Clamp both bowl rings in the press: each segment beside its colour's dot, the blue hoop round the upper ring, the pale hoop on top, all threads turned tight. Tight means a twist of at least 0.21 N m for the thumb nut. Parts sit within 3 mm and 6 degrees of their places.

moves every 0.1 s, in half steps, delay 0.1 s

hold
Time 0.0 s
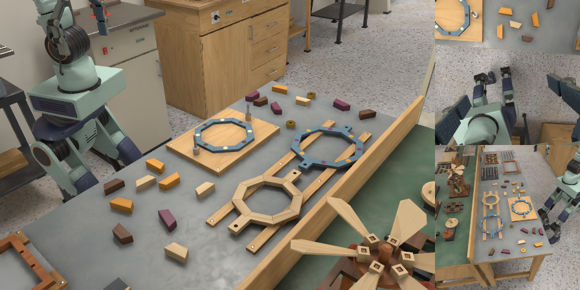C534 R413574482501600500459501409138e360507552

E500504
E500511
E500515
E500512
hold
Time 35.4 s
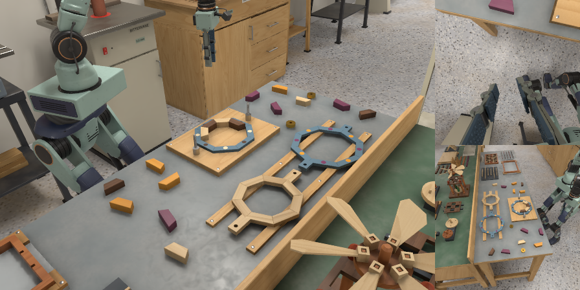C534 R489629588500600500470500405038e415517569

B528521478
B533525474
B538528470
B541531467
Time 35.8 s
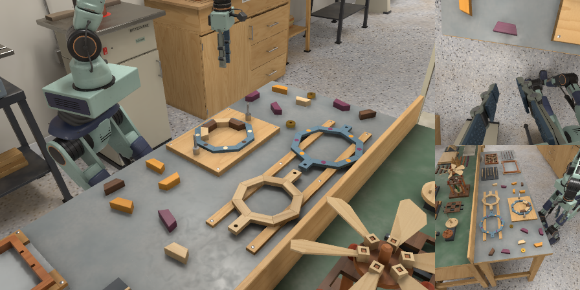C534 R505629583500600500464500407038e430517569

B544533465
B547535463
B547534463
B546534464
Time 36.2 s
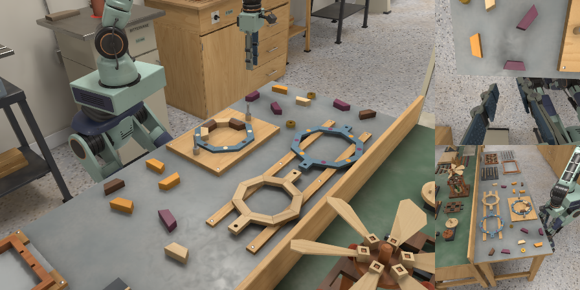C534 R531629573500600500455500411038e454517567

B544533465
B542531467
B538528470
B532524474
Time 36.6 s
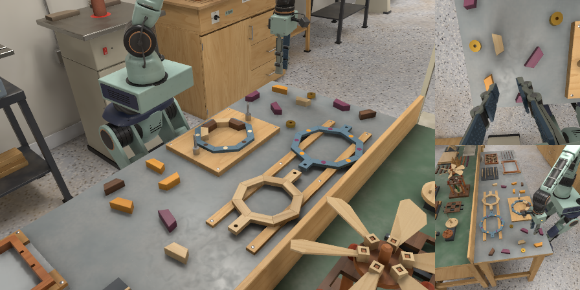C534 R555629560500600500445500416038e479517562

B527520478
B521516484
B513511489
B506505495
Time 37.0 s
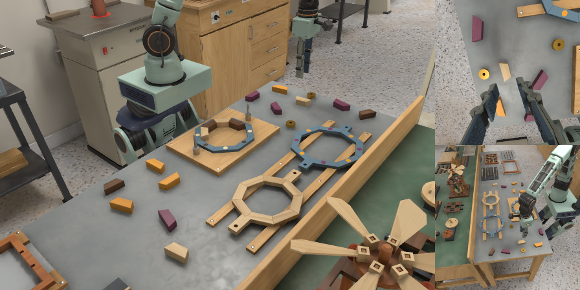C534 R570629551500600500440500420038e494517558

hold
hold
hold
hold
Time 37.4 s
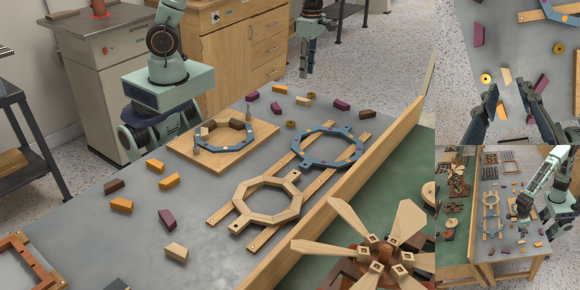C534 R572629549500600500439500421038e495517557

R500492500
R499494502
R498534506
R497578510500498500500
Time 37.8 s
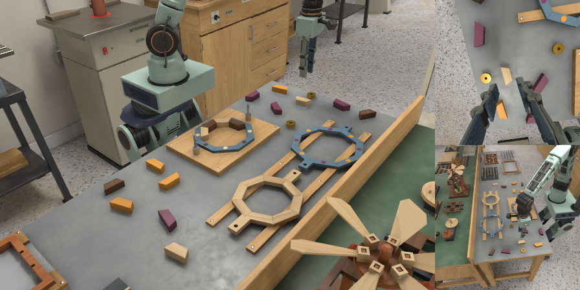C534 R572628549500600500439500421038e495517557

R498582509
R498558506
R499528502
hold
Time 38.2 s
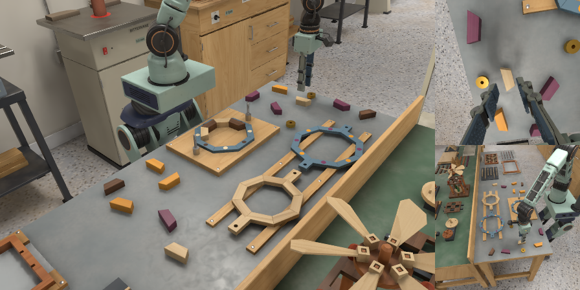C534 R571643551500600500440500420038e502521558

hold
hold
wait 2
R498500499
hold
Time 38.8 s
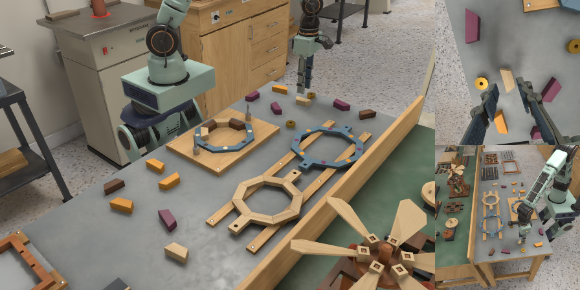C534 R571644551500600500440500420038e502521558

R498500499
hold
hold
R500524500
R498546499
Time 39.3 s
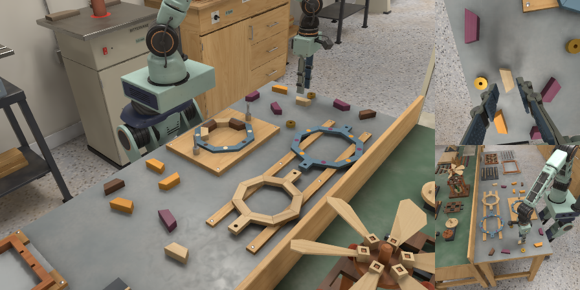C534 R571644551500600500440500420038e502521558

R497554500
R499544502
R500524500
hold
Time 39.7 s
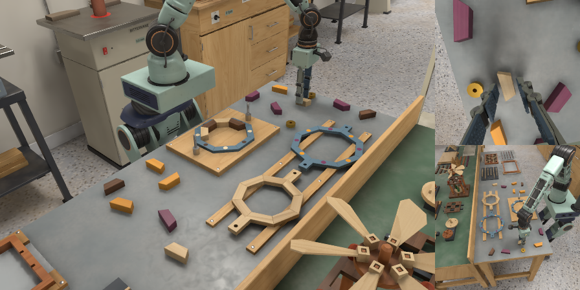C534 R571655551500600500440500420038e507525558

hold
R499500502500500500474
hold
hold
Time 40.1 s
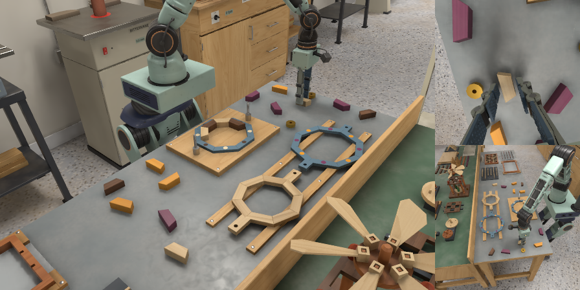C534 R571655551500600500440500420031e507525558

hold
hold
hold
hold
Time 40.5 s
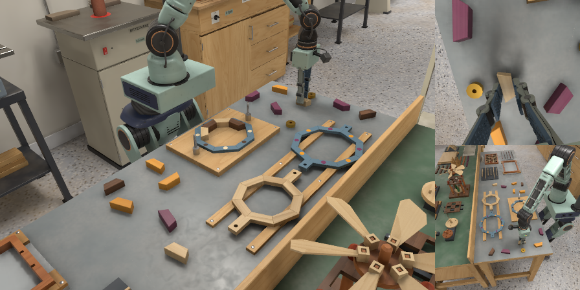C534 R571655551500600500440500420023e507525558

hold
R485480487
R467460471500504500500
R445446450500514500500
R427444434500524500500
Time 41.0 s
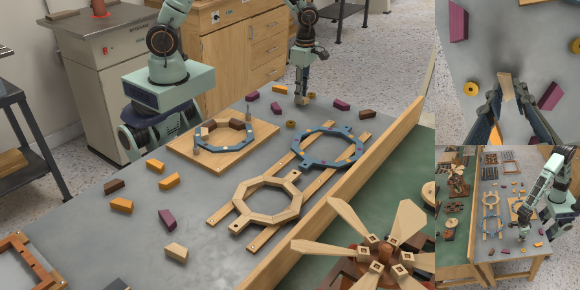C534 R567651548500600500439500421023e503522557

R417446424500532500500
R412450420500536503500
R411452422500540503500
R411454422499544502500
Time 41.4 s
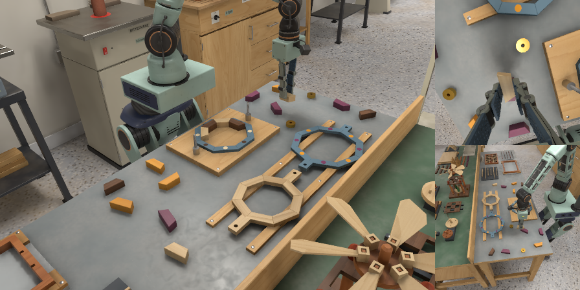C534 R550639533501600500423501436023e486513552

R412456420499546502500
R411460419500546503500
R407472417500544503500
R409490418499540502500
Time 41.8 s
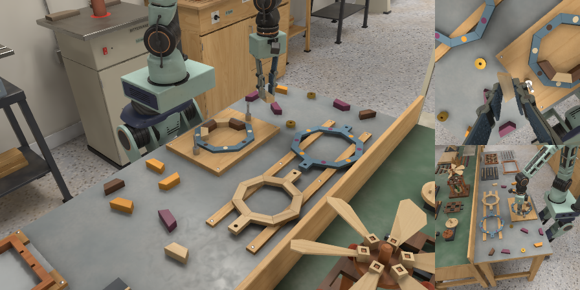C534 R531630515501600501406501465023e469508550

R421530429499536502500
R437564444498530503500
R463572466498520503500
R483560485499512502500
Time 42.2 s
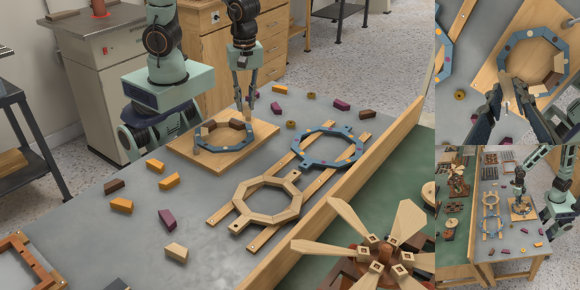C534 R514635500501600501400501491023e467507547

R497534498
hold
hold
hold
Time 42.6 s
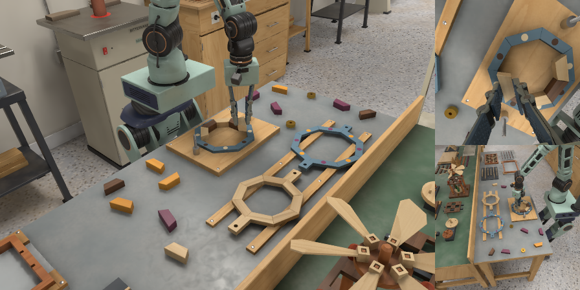C534 R512643498500600500400500496023e474509544

R500510500498502499500
R500520500
R500526503
R500526503
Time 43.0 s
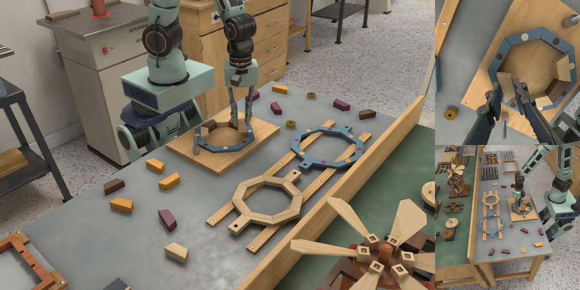C534 R512645498500600500400500497023e475510543

R505520504
R506514505
R505508504
R502506501
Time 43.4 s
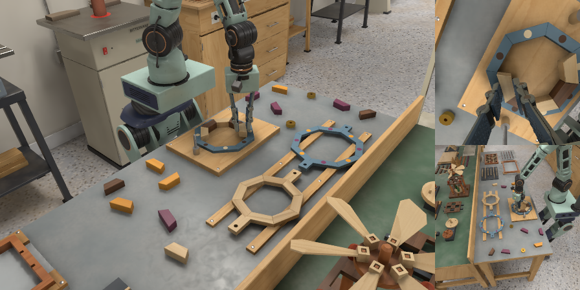C534 R513650499500600500400500497023e479511542

R502504501
hold
hold
R502500501500502500511
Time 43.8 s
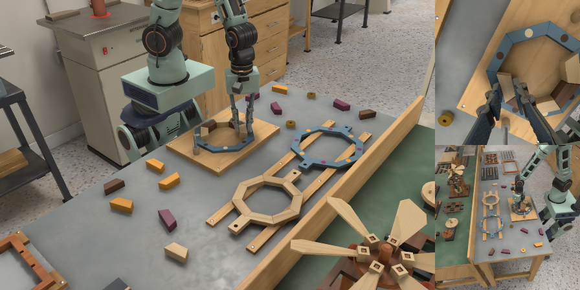C534 R513651499500600500400500497023e480511542

hold
hold
hold
R501496498
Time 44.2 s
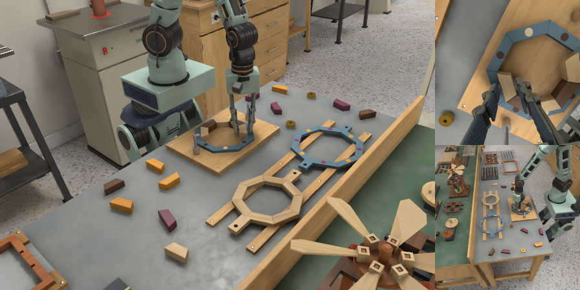C534 R513651499500600500400500498034e480511542

R507476500500498500500
R518452503500494500504
R549440511500482500500
R581446518500468500500
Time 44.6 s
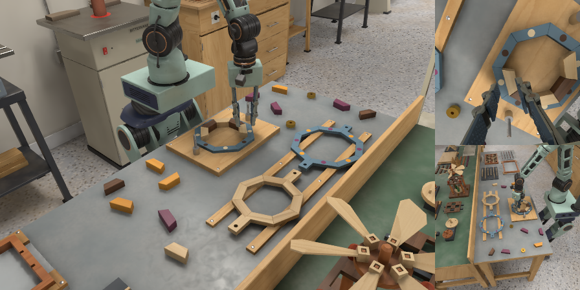C534 R516644500500600500400500495036e476510544

R606464521502456501500e534510511
R612482523502448501500e559518504
R618496525500440500500
R618506525501438498500
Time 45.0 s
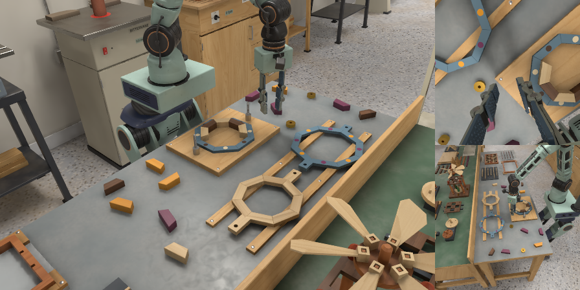C534 R539636505500600500408500461038e482512546

R620510526501434498500
R620512526501430498500
R617510527500430500500
R617510524501430498500
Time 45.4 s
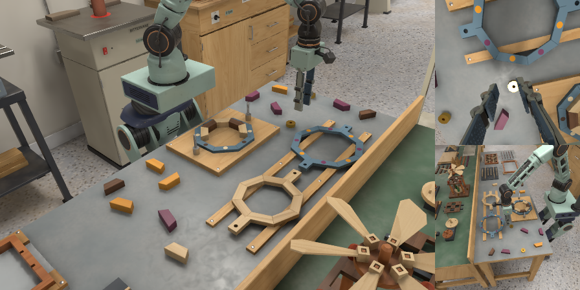C534 R564638511499600500439500421038e498519544

R618510525501430498500
R618510525501432498500
R617510524500438497500
R617512524500444497500
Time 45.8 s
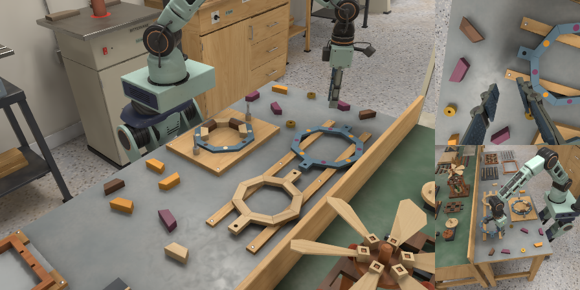C534 R590640516499600500486500401038e513532541

R617512524500450497500
R611514522500458497500
R587514517500470497500
R561512512500482497500
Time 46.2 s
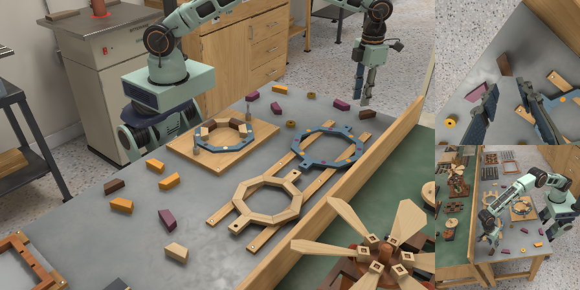C534 R614643521499600500521500402038e529552539

R532506507
hold
hold
hold
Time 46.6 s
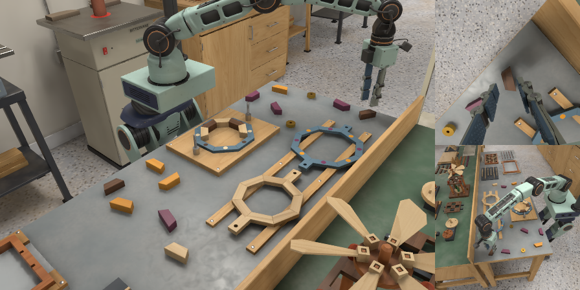C534 R619644523500600500526500404038e534564539

R498522499
R497544498500502500500
R498552496
R500542497
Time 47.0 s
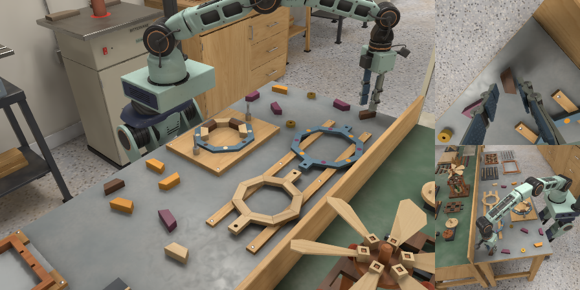C534 R619650522500600500525500403038e534564539

R498522499
R500506500
hold
R500500500500500500474
hold
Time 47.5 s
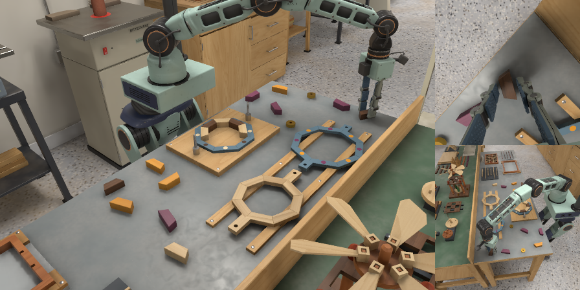C534 R619654522500600500525500403038e535566539

hold
hold
hold
hold
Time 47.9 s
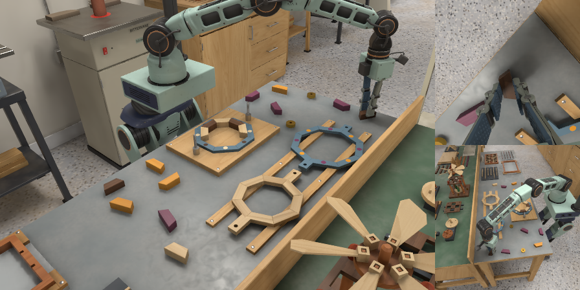C534 R619654522500600500525500403023e535566539

hold
hold
R478484493
R452470487500504500500
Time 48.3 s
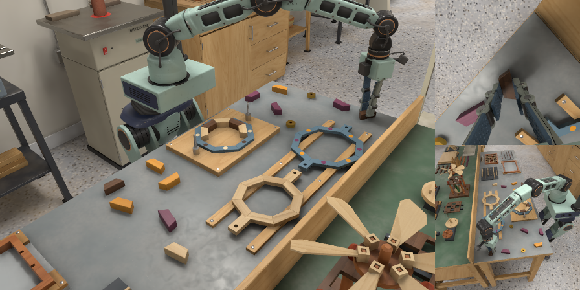C534 R619654522500600500525500403023e535566539

R418464477501510498500
R391474472500516500500
R377480469502522501500e427398501
R374486469500526503500e429414502
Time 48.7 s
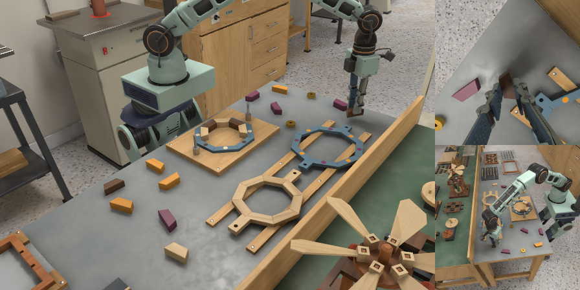C534 R603648517502600500519499402023e524545537

R377490469500528503500e430428501
R372490468500530503500
R372490468502532504500
R374490469502534504500
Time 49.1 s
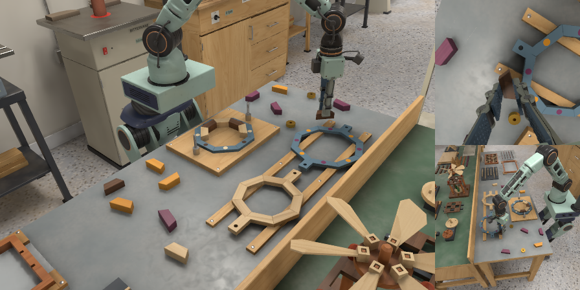C534 R576646510502600500498500400023e507527538

R377490469500534503500
R377490469500534503500
R375488467500534503500
R377490469500534503500
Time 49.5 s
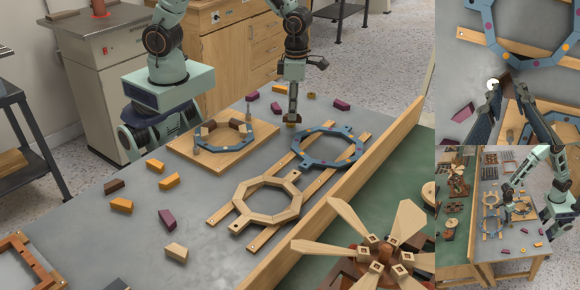C534 R549643503501600500473500404023e491517538

R377490469500534503500
R378490467500532503500
R378490467500530503500
R377492469500526503500
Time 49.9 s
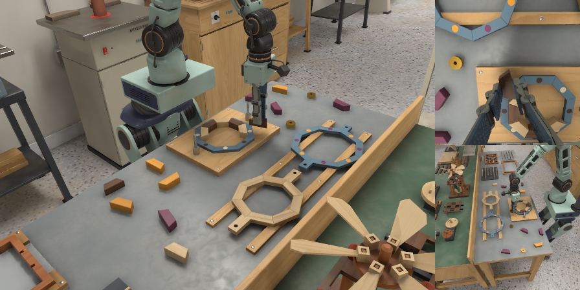C534 R522641497501600500450501414023e476511540

R377496469500524503500
R387504469500520503500
R413514476500514503500
R442520484499508502500
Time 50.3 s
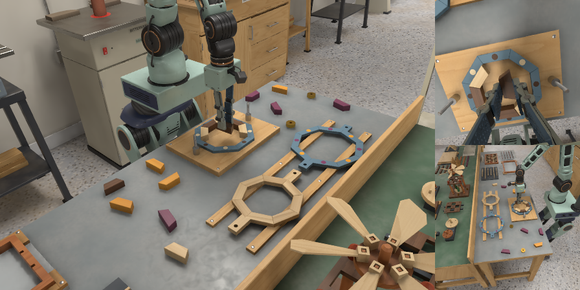C534 R496641490501600501434501424023e465508542

R472514491
hold
hold
hold
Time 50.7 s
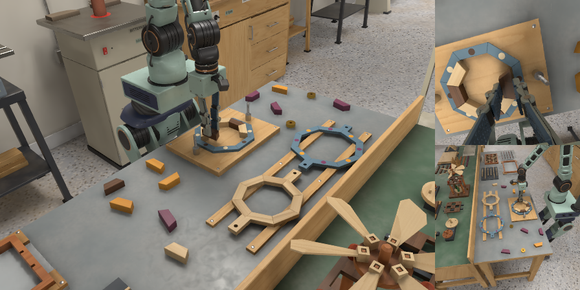C534 R488644488501600500432500427023e464508540

R500508500499502502500
R498516499
R500524500
R498526499
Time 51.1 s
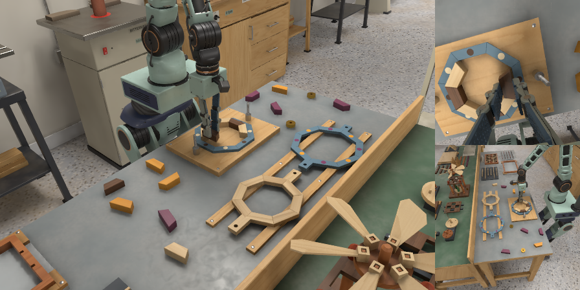C534 R488645488500600500431499427023e466508539

R496520499
R493512500
R494508498
R498508499
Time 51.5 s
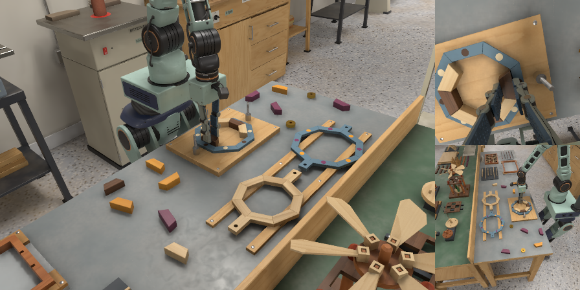C534 R488650487500600500431499428023e468509536

hold
hold
hold
R498500499500500500511
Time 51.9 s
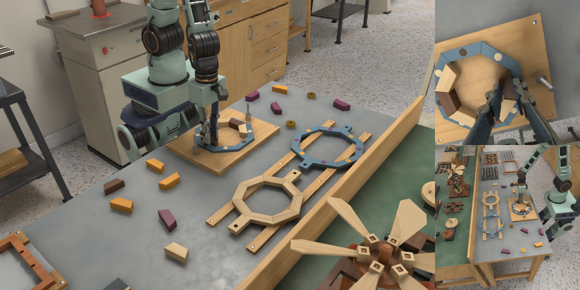C534 R487651487500600500431499428023e469510536

hold
hold
hold
R500486500
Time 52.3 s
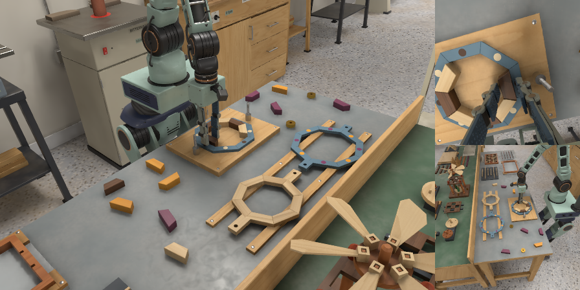C534 R487651487500600500431500428034e469510535

R501458498
R498428486500498500504
R495406469
R490406443502496501500
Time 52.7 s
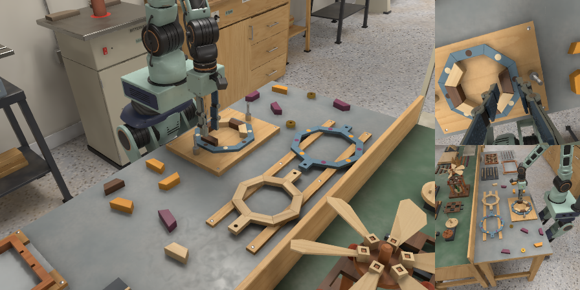C534 R487639485500600499432500427038e463508541

R485424412502496501500
R482458390502496501500
R479490380502494501500
R475510375500492500500
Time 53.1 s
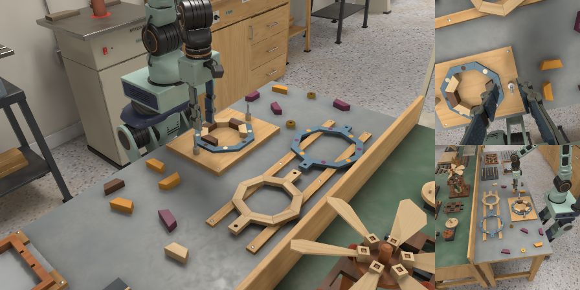C534 R484626466500600500434500425038e463508539

R477522376498494499500e552540406
R476528378497494500500
R477530376497492500500
R479530377497492500500
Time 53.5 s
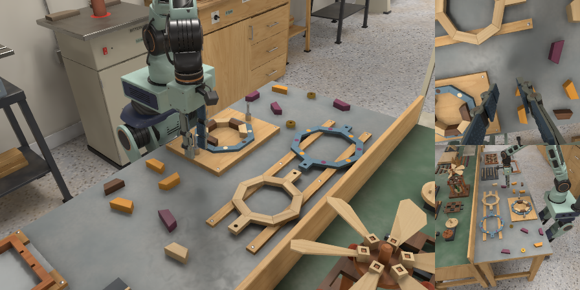C534 R479630440500600501438501422038e474517518

R477530376497494500500
R480532379498494499500
R479532377498494499500
R479532380497494500500
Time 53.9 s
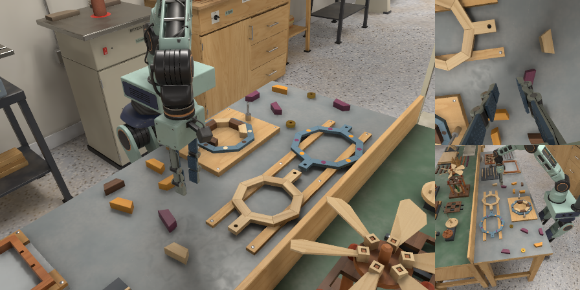C534 R474636413500600501442501418038e475532497

R481530384
R484530397496496499500
R487528421
R492520450
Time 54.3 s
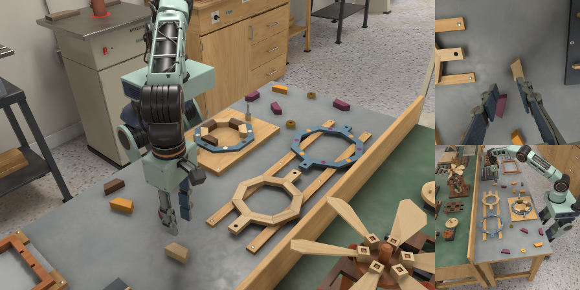C534 R470642390499600501445500417038e471554478

R498510476498500499500
hold
R500500500
hold
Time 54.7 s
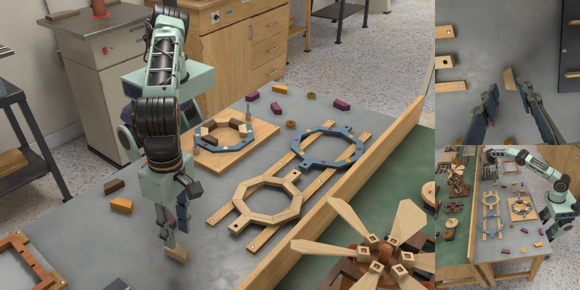C534 R469644386500600500445500417038e468564473

R498510499
R496532499
R496548499
R497550498
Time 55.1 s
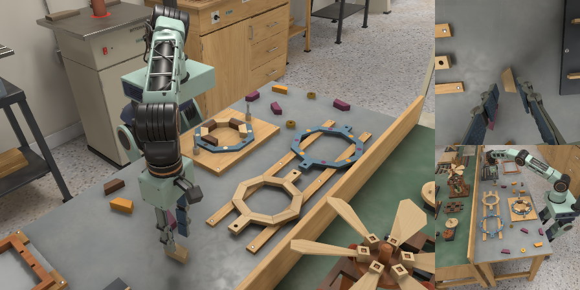C534 R469648386500600500445500417038e468564473

R498534499
R500516500
hold
R500500500
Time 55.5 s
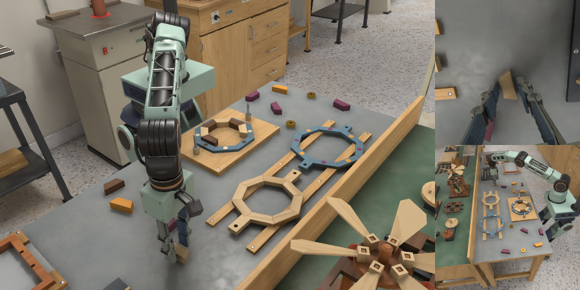C534 R469654386500600500445500417038e468567472

R500500500498500499474
hold
hold
hold
